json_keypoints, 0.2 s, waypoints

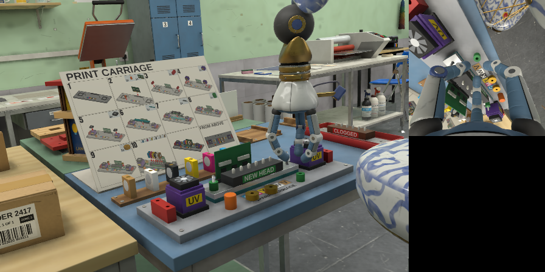R 344 116 60, 0 1 -100, -50 87 1, 28, tips 0 -22 147, 19 11 147, -19 11 147. Base. Camera -181 703 304, 80 -55 -24, -59 -81 -8
{"arm": {"points": [343.9, 115.5, 180.3, 355.9, 95.3, 60.2, 331.8, 137.1, 60.4], "thumb": [0.0, -22.2, 146.7], "index": [19.0, 11.2, 147.2], "middle": [-19.1, 11.1, 146.7]}, "base": [0.0, 0.0, 0.000]}

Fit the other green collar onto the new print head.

{"arm": {"points": [342.1, 109.2, 166.1, 354.2, 88.7, 46.0, 330.0, 130.2, 46.1], "thumb": [0.0, -22.3, 146.7], "index": [19.1, 11.4, 147.1], "middle": [-18.6, 11.1, 147.1]}, "base": [-0.1, 0.0, 0.000]}
